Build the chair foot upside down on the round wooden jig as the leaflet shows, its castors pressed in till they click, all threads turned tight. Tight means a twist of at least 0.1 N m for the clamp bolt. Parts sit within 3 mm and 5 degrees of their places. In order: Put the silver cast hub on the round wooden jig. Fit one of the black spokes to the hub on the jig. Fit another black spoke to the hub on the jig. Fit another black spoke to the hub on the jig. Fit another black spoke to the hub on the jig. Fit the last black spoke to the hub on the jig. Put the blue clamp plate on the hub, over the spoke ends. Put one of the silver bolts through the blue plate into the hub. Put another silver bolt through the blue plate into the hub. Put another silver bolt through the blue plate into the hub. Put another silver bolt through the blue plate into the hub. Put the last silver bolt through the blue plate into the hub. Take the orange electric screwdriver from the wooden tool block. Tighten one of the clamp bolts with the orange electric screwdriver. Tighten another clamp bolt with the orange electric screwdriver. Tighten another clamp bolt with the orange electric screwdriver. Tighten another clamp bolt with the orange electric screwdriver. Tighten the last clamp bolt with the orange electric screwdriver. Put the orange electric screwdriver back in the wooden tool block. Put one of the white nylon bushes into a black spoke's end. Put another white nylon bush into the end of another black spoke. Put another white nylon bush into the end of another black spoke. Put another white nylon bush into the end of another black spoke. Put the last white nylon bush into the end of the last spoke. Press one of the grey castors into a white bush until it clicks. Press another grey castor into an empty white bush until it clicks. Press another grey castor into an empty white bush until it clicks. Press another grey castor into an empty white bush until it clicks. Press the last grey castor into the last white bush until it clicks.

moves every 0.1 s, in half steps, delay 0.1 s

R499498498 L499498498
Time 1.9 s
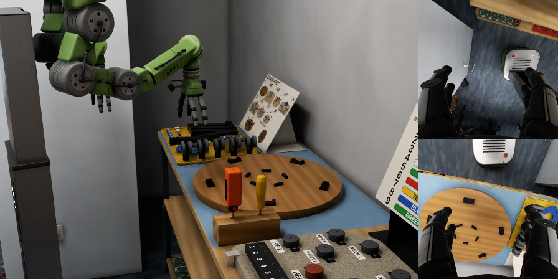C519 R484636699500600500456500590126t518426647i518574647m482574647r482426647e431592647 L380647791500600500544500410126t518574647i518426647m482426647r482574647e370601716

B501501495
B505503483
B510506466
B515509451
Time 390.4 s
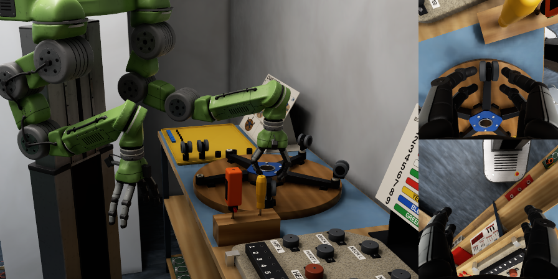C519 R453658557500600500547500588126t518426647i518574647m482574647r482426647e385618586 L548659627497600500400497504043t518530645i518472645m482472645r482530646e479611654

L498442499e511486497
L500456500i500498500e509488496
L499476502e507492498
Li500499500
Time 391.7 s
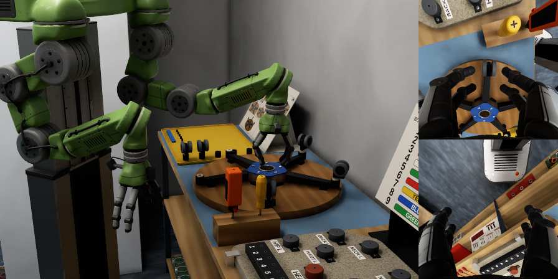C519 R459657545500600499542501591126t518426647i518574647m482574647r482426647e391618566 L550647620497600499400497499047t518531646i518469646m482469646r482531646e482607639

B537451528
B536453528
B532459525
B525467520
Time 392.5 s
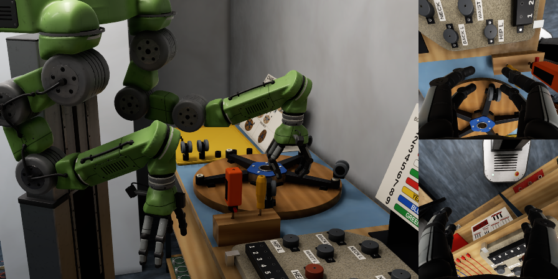C519 R477658513500600500531500595126t518426647i518574647m482574647r482426647e404618531 L558648599497600499401497487047t518531646i518469646m482469646r482531646e487607614

hold
hold
hold
hold
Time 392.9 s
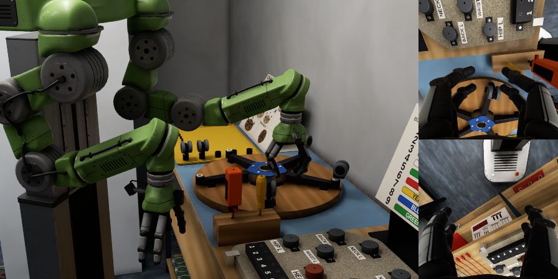C519 R476657515500600499531501595126t518426647i518574647m482574647r482426647e404618531 L557647601497600499401497487047t518531646i518469646m482469646r482531646e487607614

hold
hold
hold
L506498524500486500500
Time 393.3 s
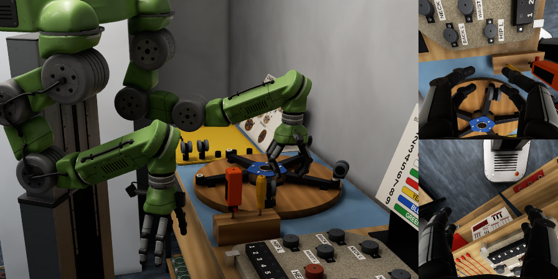C519 R476658514500600500531500595126t518426647i518574647m482574647r482426647e405618531 L558648600497600499401497487047t518531646i518469646m482469646r482531646e487607614

L517498544500472500500
L524500566500460500500
L528500584502448501500
L528498605502438501500
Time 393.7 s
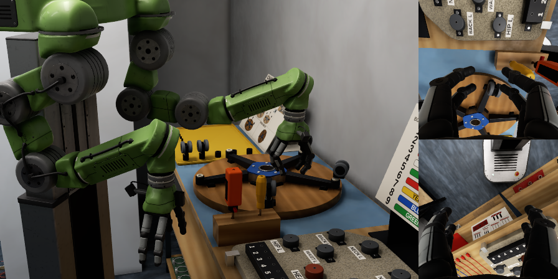C519 R476658514500600500531500595126t518426647i518574647m482574647r482426647e405618531 L561648608497600498405496470047t518531646i518469646m482469646r482531646e490605616

L526498621502432499500e528492536
L519498631502428499500e524496541
L511498633502428499500e521494545
L501498632502430499500e516494548
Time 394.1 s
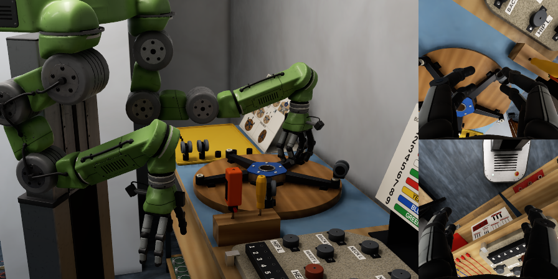C519 R476658515500600500531500595126t518426647i518574647m482574647r482426647e405618531 L568648633497600498431496428047t518531646i518468646m482469646r482531646e495603624

L492498632504432499500e512494549
L485498630504432499500e510492550
L476498630504432499500e505490551
L469498628504434499500e501492552
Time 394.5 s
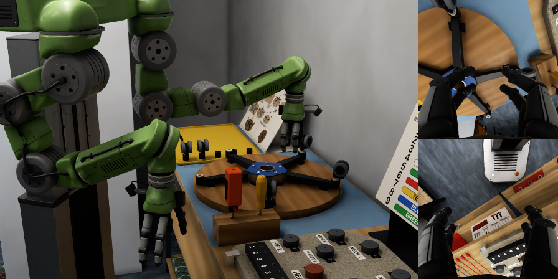C519 R476658515500600500531500595126t518426647i518574647m482574647r482426647e405618531 L567648665498600497482497402047t518531646i518468646m482469646r482531646e499600637

L459500626504436499500
L451502624504436499500
L445502622504436499500
L440502619504438499500
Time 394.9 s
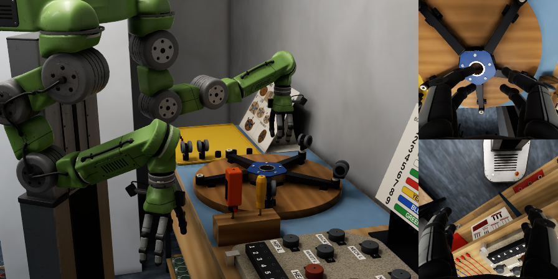C519 R476658515500600500531500595126t518426647i518574647m482574647r482426647e405618531 L560648689499600498524498403047t518531646i518468646m482469646r482531646e499598646

L435504615504440499500
L428506611506440500500e481500551
L423508606506440500500e477502548
L416512600504440499500e473500547
